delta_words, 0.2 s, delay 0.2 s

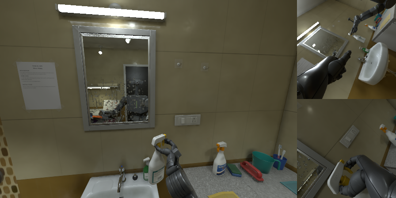R 72 347 523, -61 0 79, 79 -1 61, 57, tips 13 10 124, 23 81 125, 6 83 125, -10 43 56, -22 42 51. L -433 505 80, 1 67 74, -57 61 -54, 0, tips 69 -93 79, 22 -46 75, 5 -40 69, -11 -40 69, -29 -50 79. Base. Head -48 9. Camera 1545, 0 16 99, 100 0 0

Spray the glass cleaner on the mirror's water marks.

R left 92 up 11 near 13 tipnear 1 ccw 17 close 15t507510499i501497500m500495499r500500500l500500500 L right 0 tipaway 0t496498500i500500496m500498496r500500496l500500498 B500500500
